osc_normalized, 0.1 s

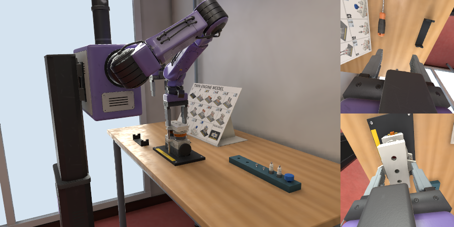R 332 -21 147, 0 0 -100, 100 -2 0, 64. L 385 258 240, 0 0 -100, -100 2 0, 66. Base. Camera -201 -1069 416, 43 88 -19, 90 -44 -4

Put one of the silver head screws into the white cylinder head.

[0.093, -0.114, 0.025, 0.000, 0.000, 0.000, -0.36, 0.000, 0.000, 0.000, 0.000, 0.000, 0.000, -0.40, 0.000, 0.000, 0.000]
